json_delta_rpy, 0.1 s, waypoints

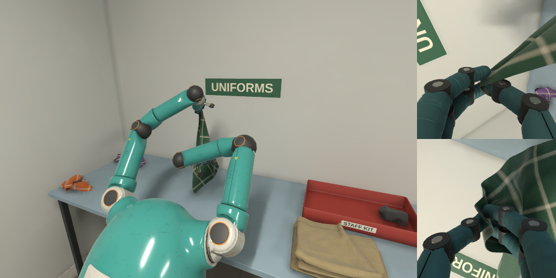R 540 32 255, 92 -19 -33, 4 90 -43, 0, tips 0 -5 146, 12 4 147, -12 4 147. L 628 140 508, 83 37 -42, -51 19 -84, 0, tips 0 4 146, 12 -4 146, -12 -5 148. Base. Camera -437 -462 735, 84 44 -32, 46 -89 -3

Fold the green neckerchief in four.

{"right": {"position": {"x": 1.8, "y": -34.7, "z": 14.7}, "rotation": {"roll": -7.1, "pitch": 3.9, "yaw": 6.2}, "thumb": {"thumb_x": 0.0, "thumb_y": 16.2, "thumb_z": -8.1}, "index": {"index_x": 0.0, "index_y": -12.6, "index_z": -5.7}, "middle": {"middle_x": 0.0, "middle_y": -13.4, "middle_z": -5.5}}, "left": {"position": {"x": -3.3, "y": 3.0, "z": -9.1}, "rotation": {"roll": -3.6, "pitch": 1.9, "yaw": -2.1}, "thumb": {"thumb_x": 0.0, "thumb_y": -16.1, "thumb_z": -8.6}, "index": {"index_x": 0.0, "index_y": 11.1, "index_z": -5.3}, "middle": {"middle_x": 0.0, "middle_y": 16.1, "middle_z": -7.6}}, "base": {"forward": -0.1, "left": -0.3, "turn_left": 0.0}}
